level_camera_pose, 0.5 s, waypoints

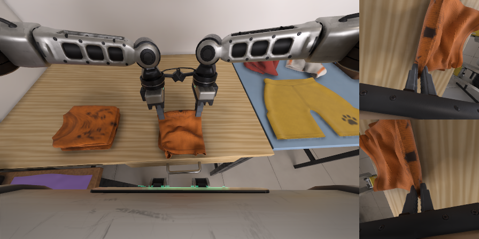R 69 367 261, -4 97 -24, -8 23 97, 8. L -67 368 250, 7 97 -23, 8 -24 -97, 8. Base. Head 0 58. Camera 1232, 0 85 53, 100 0 0
R517592315496597476492523597008 L483592312507597477508476403008 B500500500 E500500

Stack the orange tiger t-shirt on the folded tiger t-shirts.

R518551306494594533499467594007 L483551306505594533501533405005 E500499
